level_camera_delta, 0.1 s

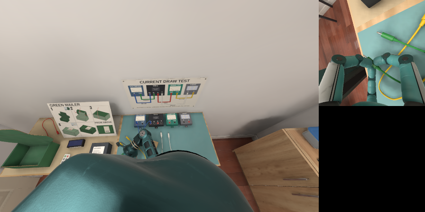R -226 811 120, -40 85 -35, 63 53 57, 7, tips 0 -8 132, 11 6 136, -13 8 136. Base. Head 31 54. Camera 847, 0 81 58, 100 0 0

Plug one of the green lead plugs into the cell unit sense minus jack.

R501465509509500501493t500501501i487494489m514494489 B500500500 E500500
